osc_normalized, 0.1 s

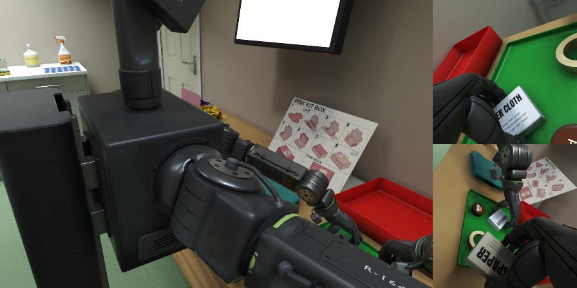R 452 -257 886, 3 6 -100, 51 86 7, 45, tips 13 9 105, 18 67 106, 3 67 105, -11 67 102, -23 63 92. L 550 -70 778, 0 0 -100, -77 64 0, 50, tips 13 -7 105, 18 -69 105, 3 -70 105, -11 -70 102, -24 -89 85. Base. Camera -80 -482 1379, 45 80 -40, 87 -49 0

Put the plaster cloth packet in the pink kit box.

[0.000, 0.000, 0.000, 0.000, 0.000, 0.000, 0.25, 0.000, 0.000, 0.000, 0.000, 0.000, 0.000, 0.000, 0.000, 0.000, 0.000, 0.000, 0.000, 0.000, 0.000, 0.000, -0.001, 0.004, 0.106, 0.000, 0.000, 0.000, 0.12, 0.000, 0.000, 0.000, 0.000, 0.000, 0.000, 0.000, 0.000, 0.000, 0.000, 0.000, 0.000, 0.000, 0.000, 0.000, 0.000, 0.000, 0.000]
